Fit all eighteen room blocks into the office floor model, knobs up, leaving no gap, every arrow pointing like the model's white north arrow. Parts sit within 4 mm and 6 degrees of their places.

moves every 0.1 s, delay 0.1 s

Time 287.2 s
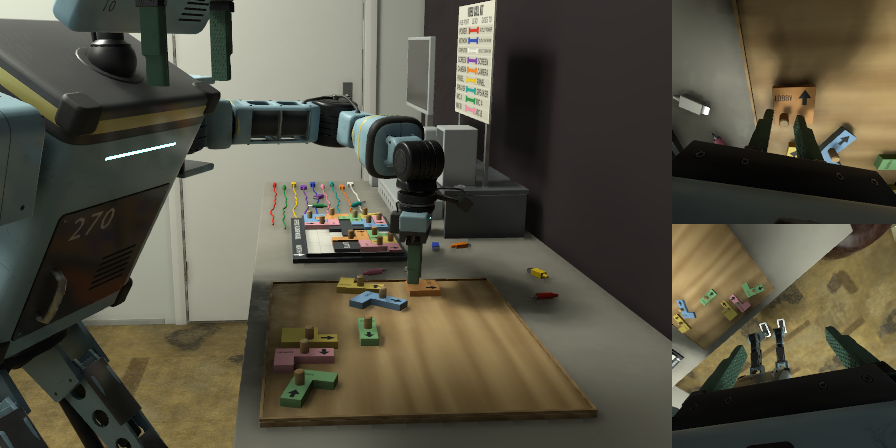C513 R464509444500600499463499407110e392467420 L538602565500600500480500402029e500538631

hold
L500500500500500500470
hold
hold
hold
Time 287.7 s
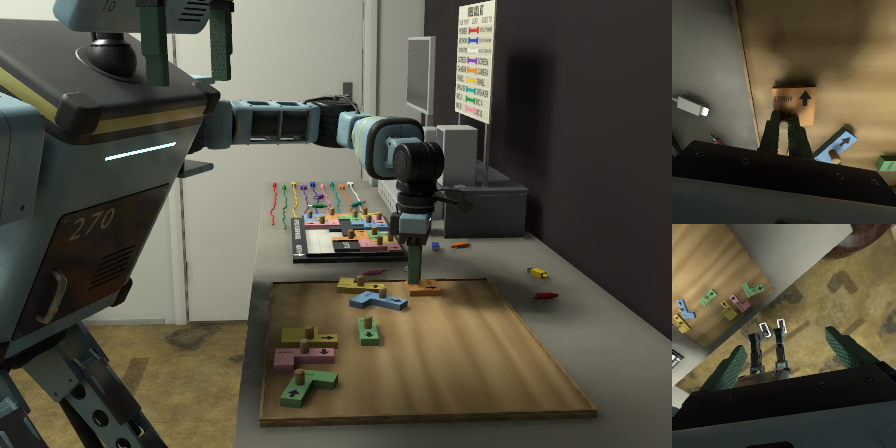C513 R464509444500600499463499407110e392467420 L538602565500600500480500402012e500538631

hold
hold
L500491500
L499480501
L496471508
L492467518e488486519
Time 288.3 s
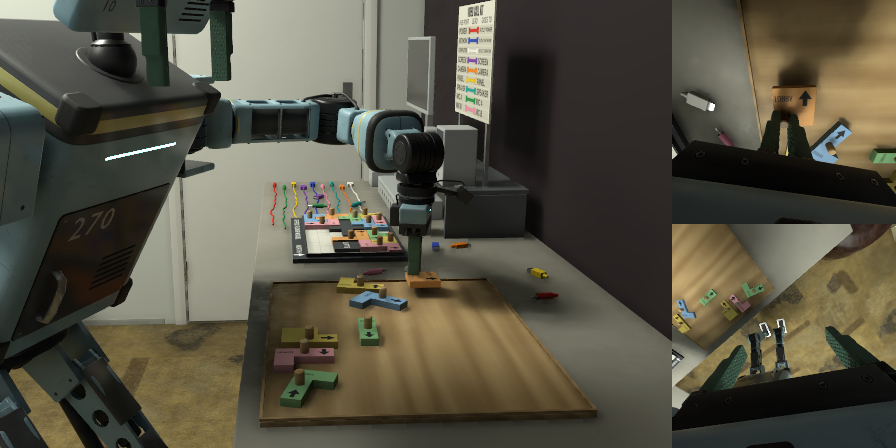C513 R465509444500600499463499407110e392467420 L537597565500600500480500402011e500537631

L487467532e479486530
L482472543500499500500
L478481550
L477489552
L477496553
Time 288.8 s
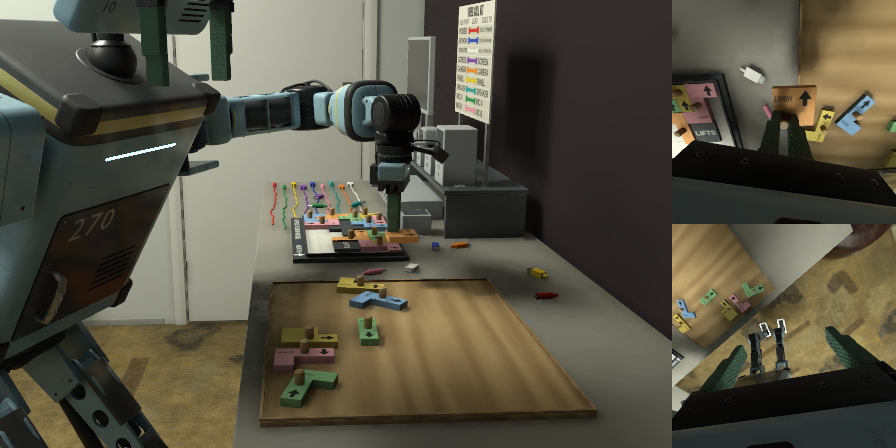C513 R464509444500600500463500407110e392467420 L528583586501600500480500402011e487532647

L476499554
L476500554
L476500554
L476500554
L477500553500499500500e449507517
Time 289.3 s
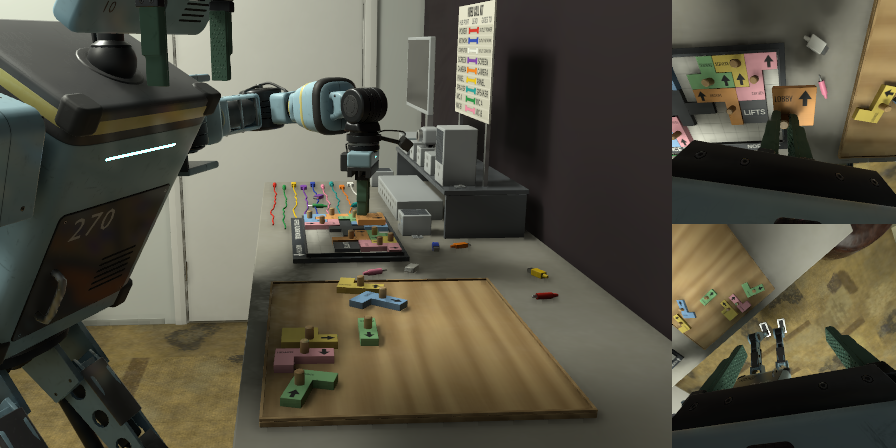C513 R464509444500600500463500407110e392467420 L514582615501600499480500402011e459534665

L477500554e449509512
L477500554e450508508
L476503554e454506504
L477506551e456506502
L480512545501499500500
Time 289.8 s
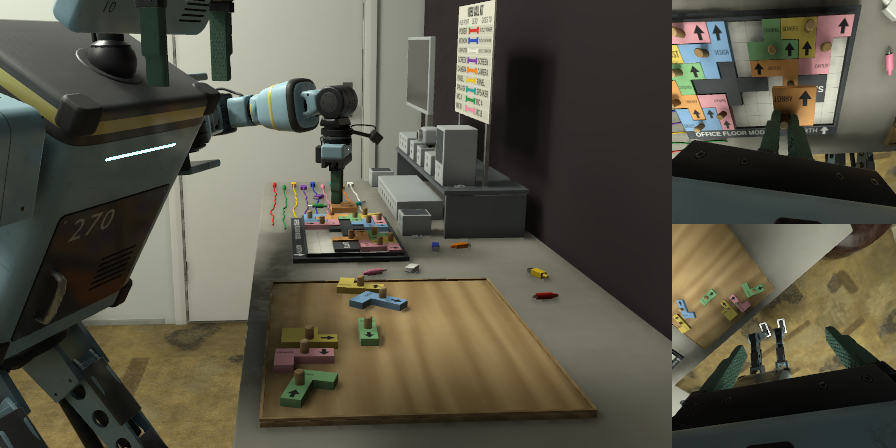C513 R464509444500600500463500407110e392467420 L501583644500600499481499402011e431538670

L484518536
L490520523
L495517512
L499510505
L500504501
